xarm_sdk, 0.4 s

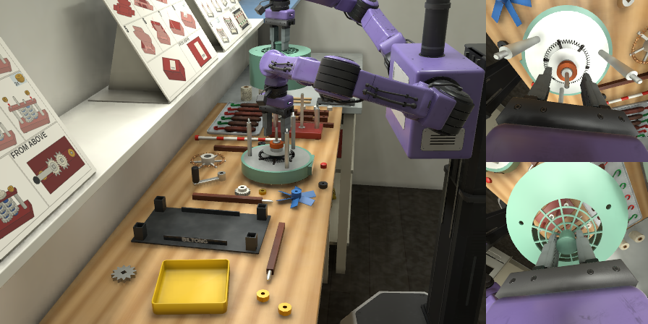R 470 -356 319, 0 0 -100, 79 -62 0, 35. L 482 -7 127, 0 0 -100, 78 -62 0, 56. Base. Camera 471 1472 704, 7 -91 -41, -100 -6 -3
right.set_servo_cartesian([470.4, -355.9, 319.2, 180.0, 0.1, 51.8])
right.set_gripper_position(315)
left.set_servo_cartesian([481.8, -7.1, 127.2, 179.9, 0.1, 51.6])
left.set_gripper_position(504)
base.move(0.0, 0.0, 0.0)

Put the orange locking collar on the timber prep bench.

right.set_servo_cartesian([469.7, -355.9, 320.4, 179.9, 0.0, 51.8])
right.set_gripper_position(225)
left.set_servo_cartesian([481.3, -6.5, 100.9, 179.9, 0.0, 51.6])
